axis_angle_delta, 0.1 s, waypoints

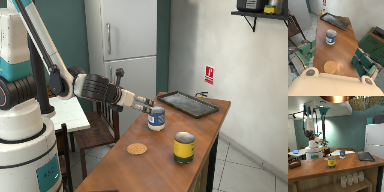R 460 161 193, 23 83 -52, 96 -27 -1, 120. Camera 786 -704 594, -31 88 -37, 94 33 0

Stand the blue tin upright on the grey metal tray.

position: -0.1 6.3 -3.1; rotation: -0.92 0.38 -0.11 8.4
